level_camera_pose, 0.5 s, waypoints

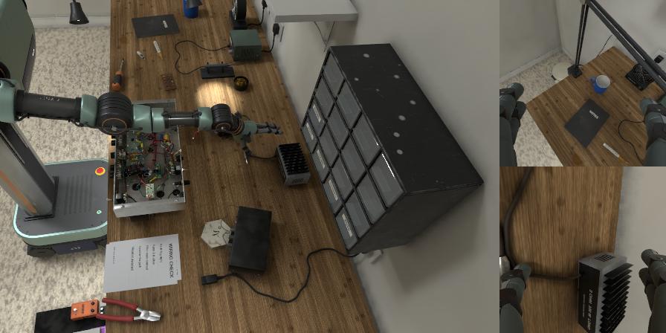R 153 987 799, 67 71 22, 67 -70 23, 126, tips 0 -70 147, 12 74 147, -12 74 147. L -434 561 1516, 39 69 62, 86 -3 -51, 126, tips 0 75 145, 12 -74 147, -12 -74 147. Camera 1056, 9 82 57, 99 -11 0
R538747450567571522567430523126t500500500i500500500m500500500 L391640629539569562586497449126t500500500i500500500m500500500

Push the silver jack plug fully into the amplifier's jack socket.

R530750444552584518579445527126t500494497
